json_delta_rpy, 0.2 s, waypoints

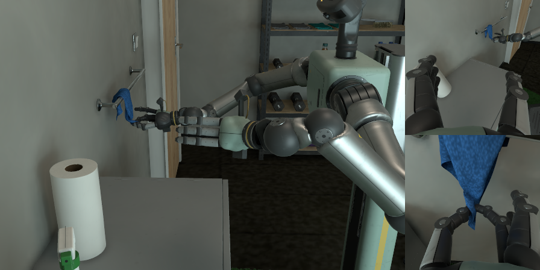R 789 -247 956, 99 0 -15, 3 -98 20, 0, tips 0 -6 144, 23 78 146, 0 10 146, -23 77 146. L 481 398 1173, 67 -71 -23, -74 -62 -27, 126, tips 0 76 145, 23 -74 147, 0 -74 147, -23 -74 147. Camera 451 1320 1527, 4 -93 -37, -100 -4 0

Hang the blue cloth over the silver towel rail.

{"right": {"position": {"x": -0.1, "y": 0.3, "z": -0.2}, "thumb": {"thumb_x": 0.0, "thumb_y": 6.0, "thumb_z": -2.0}, "index": {"index_x": 0.0, "index_y": 1.0, "index_z": -1.0}, "middle": {"middle_x": 0.0, "middle_y": -13.0, "middle_z": -5.0}, "ring": {"ring_x": 0.0, "ring_y": 2.0, "ring_z": -1.0}}, "left": {"position": {"x": 0.1, "y": -0.1, "z": 0.0}, "rotation": {"roll": 0.0, "pitch": -0.1, "yaw": 0.0}}}
